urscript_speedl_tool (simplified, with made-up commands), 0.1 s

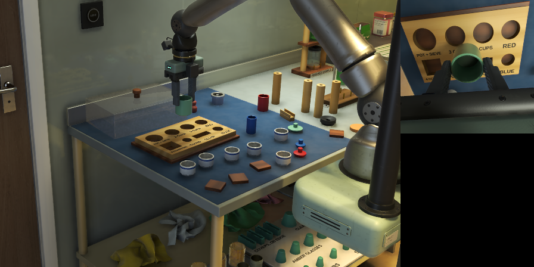R -32 606 1694, 1 100 0, 73 0 68, 48. Camera 738, 1 39 92, 100 -3 0

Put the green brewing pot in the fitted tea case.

speedl(in_tool([0.044, -0.213, 0.066, 0.00, 0.00, 0.00]), a=5)
rq_move(153)
